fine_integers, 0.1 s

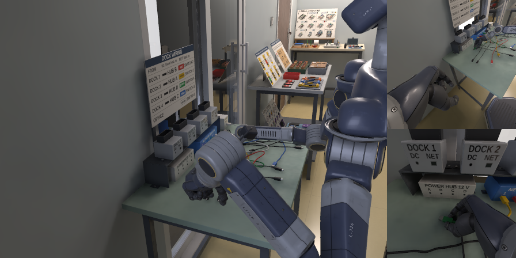R 624 -218 13, 13 56 -82, 97 -23 0, 2, tips 17 33 124, 16 57 125, 7 44 69, -10 41 61, -21 40 55. L 363 301 273, -16 -34 -93, -91 42 0, 14, tips 15 -26 124, 16 -68 126, 6 -43 74, -10 -41 66, -21 -39 59. Base. Camera 119 891 714, 41 -83 -38, -90 -42 -6
62435,-21806,1349,-21019,-16650,-6673,206,1669,3320,12400,1612,5672,12510,664,4380,6869,-987,4066,6128,-2080,4000,5527,36319,30131,27344,15086,-23634,2980,1407,1452,-2648,12415,1552,-6786,12580,600,-4325,7431,-965,-4064,6560,-2102,-3937,5929,0,0,0

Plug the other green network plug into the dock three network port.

62441,-21826,1183,-21034,-16657,-6629,0,1844,5995,11263,2099,3079,11282,663,4379,6611,-988,4065,5867,-2076,3972,5363,36368,30128,27329,15090,-23638,2969,1412,1467,-2679,12416,1544,-6814,12577,587,-4349,7400,-968,-4062,6548,-2076,-3940,5942,6,-2,5
